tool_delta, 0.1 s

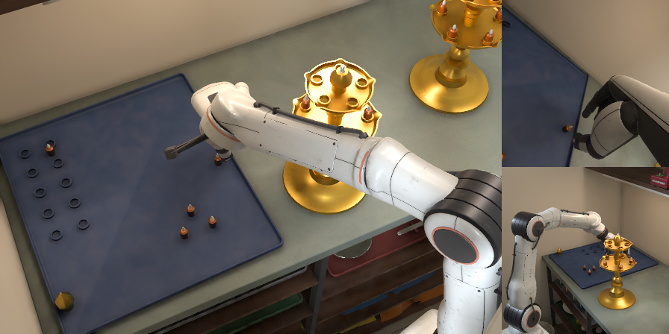R -68 1107 830, 11 99 9, -32 -5 94, 22, tips 22 36 176, 21 97 178, 9 62 105, -14 57 94, -30 55 84. Base. Camera 1182, 0 82 57, 100 1 0

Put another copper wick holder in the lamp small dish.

R504500505500500500501t500500500i500500500m500500500r500500500l500500500 B500500500
